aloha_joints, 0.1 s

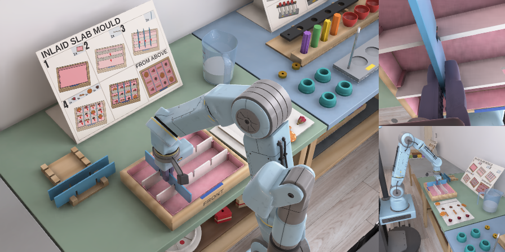R joints 5 11 16 125 -18 51 0, 424 55 845, 1 0 -100, 0 -100 0, 4. Torso joints 340. Base. Camera -341 642 2014, 53 -46 -71, -65 -76 0
[0.093, 0.196, 0.275, 2.183, -0.311, 0.888, -0.004, 0.05, 0.340, 0.000, 0.000, 0.000]

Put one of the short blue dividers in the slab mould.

[0.086, 0.227, 0.269, 2.199, -0.310, 0.839, 0.022, 0.00, 0.340, 0.000, 0.000, 0.000]
